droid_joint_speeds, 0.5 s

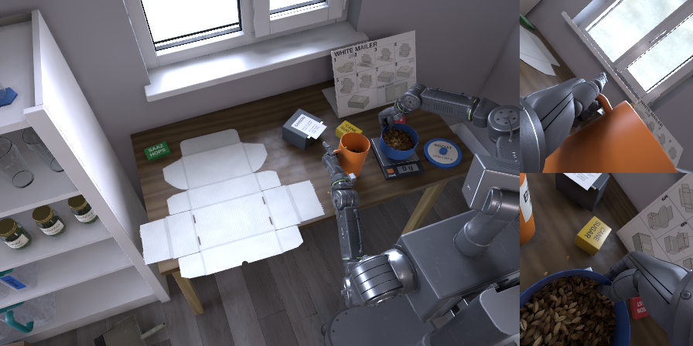R joints 101 32 -119 67 110 -51 10, 636 -192 71, -28 -1 -96, 90 36 -27, 0, tips 14 33 104, 17 45 106, 3 42 104, -10 38 102, -24 40 92. L joints 7 -6 -16 105 -24 -16 109, 593 35 131, 68 -72 12, -72 -69 -7, 0, tips 45 -84 65, 19 -38 47, 4 -37 44, -10 -35 39, -24 -36 47. Torso joints 603. Base. Camera -175 559 1261, 55 -16 -82, -33 -94 -3

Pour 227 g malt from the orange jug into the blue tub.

[0.00, 0.00, 0.00, 0.00, 0.00, 0.00, 0.00, 1.00, 0.000, 0.000, 0.000, 0.000, 0.000, 0.000, 0.000, 0.000, 0.000, 0.000, 0.000, 0.000, 0.000, 0.000, 0.000, 0.00, 0.00, 0.00, 0.00, 0.00, 0.00, 0.00, 1.00, 0.000, 0.000, 0.000, 0.000, 0.000, 0.000, 0.000, 0.000, 0.000, 0.000, 0.000, 0.000, 0.000, 0.000, 0.000, 0.000, 0.000, 0.000, 0.000]
